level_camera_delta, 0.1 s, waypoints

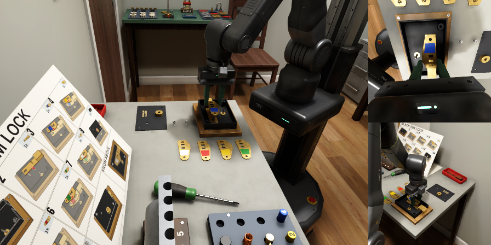R 113 425 723, 0 100 -1, -99 0 -13, 36. Base. Camera 489, 2 58 81, 100 -3 0

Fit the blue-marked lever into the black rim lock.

R499517500501502500491 B500500500
